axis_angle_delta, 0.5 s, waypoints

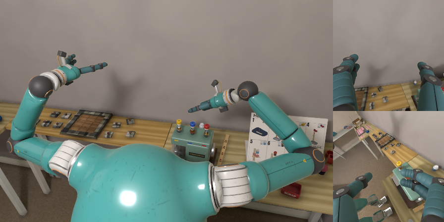R 470 -94 364, 23 77 -59, 84 -46 -28, 59, tips 0 -45 144, 12 31 132, -12 31 132. L 416 341 567, 98 -17 -7, -17 -99 -2, 126, tips 0 75 145, 12 -74 147, -12 -74 147. Base. Camera -401 -199 985, 78 22 -59, 24 -97 -4

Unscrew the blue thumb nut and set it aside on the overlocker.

right position: 3.3 1.6 -2.9; rotation: -0.96 0.09 -0.25 23.6; gripper: 4.4; thumb: 0.0 0.6 -0.6; index: 0.0 -0.3 -0.2; middle: 0.0 -0.3 -0.2
left position: 0.0 0.0 0.0; rotation: -0.28 -0.12 -0.95 0.1
base: 0.0 0.0 0.0
